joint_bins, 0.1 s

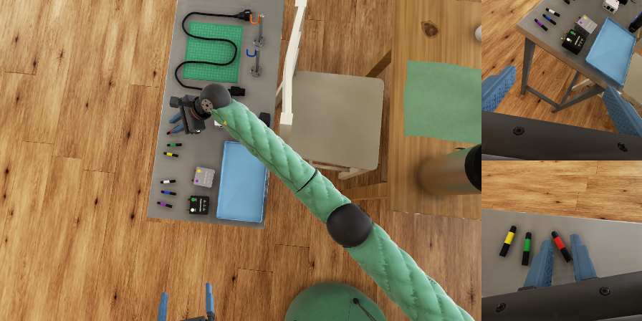R joints 70 1 -21 30 -122 72 -60, 1158 -42 34, 30 64 -70, 91 -42 0, 23. L joints 65 62 -62 128 56 -57 -134, 739 204 170, 66 -42 -62, -43 -89 14, 110. Torso joints 564. Camera 816 -46 1028, 12 -9 -99, -63 -77 -1

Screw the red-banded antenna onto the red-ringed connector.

128 128 128 125 129 126 126 53 128 128 128 128 128 128 128 255 128
